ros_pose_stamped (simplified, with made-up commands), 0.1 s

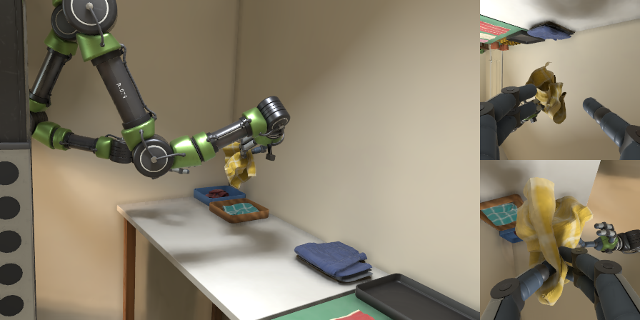R 564 -114 1126, -23 78 -58, -97 -15 19, 0, tips 0 -8 146, 12 4 147, -12 4 147. L 433 58 1046, 77 -62 -18, 63 78 0, 54, tips 0 36 146, 12 -35 147, -12 -35 146. Base. Camera -37 -1337 1376, 42 89 -20, 91 -42 6
right_pose: {position: {x: 0.5644, y: -0.1136, z: 1.1261}, orientation: {x: -0.645, y: 0.612, z: 0.397, w: 0.229}}
right_gripper: {position: 0.0000}
right_thumb: {thumb_x: 0.0000, thumb_y: -0.0077, thumb_z: 0.1459}
right_index: {index_x: 0.0115, index_y: 0.0043, index_z: 0.1472}
right_middle: {middle_x: -0.0115, middle_y: 0.0043, middle_z: 0.1467}
left_pose: {position: {x: 0.4327, y: 0.0576, z: 1.0463}, orientation: {x: 0.257, y: 0.724, z: -0.212, w: 0.604}}
left_gripper: {position: 0.0540}
left_thumb: {thumb_x: 0.0000, thumb_y: 0.0360, thumb_z: 0.1458}
left_index: {index_x: 0.0115, index_y: -0.0352, index_z: 0.1467}
left_middle: {middle_x: -0.0115, middle_y: -0.0350, middle_z: 0.1464}
base: {forward: 0.0000, left: 0.0000, turn_left: 0.000}

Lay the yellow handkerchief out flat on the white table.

right_pose: {position: {x: 0.5641, y: -0.1149, z: 1.1237}, orientation: {x: -0.675, y: 0.573, z: 0.410, w: 0.220}}
right_thumb: {thumb_x: 0.0000, thumb_y: 0.0173, thumb_z: 0.1315}
right_index: {index_x: 0.0115, index_y: -0.0151, index_z: 0.1369}
right_middle: {middle_x: -0.0115, middle_y: -0.0147, middle_z: 0.1372}
left_pose: {position: {x: 0.4279, y: 0.0531, z: 1.0550}, orientation: {x: 0.258, y: 0.713, z: -0.218, w: 0.614}}
left_gripper: {position: 0.0546}
left_thumb: {thumb_x: 0.0000, thumb_y: 0.0363, thumb_z: 0.1458}
left_index: {index_x: 0.0115, index_y: -0.0356, index_z: 0.1467}
left_middle: {middle_x: -0.0115, middle_y: -0.0353, middle_z: 0.1464}
base: {forward: 0.0002, left: 0.0000, turn_left: 0.000}
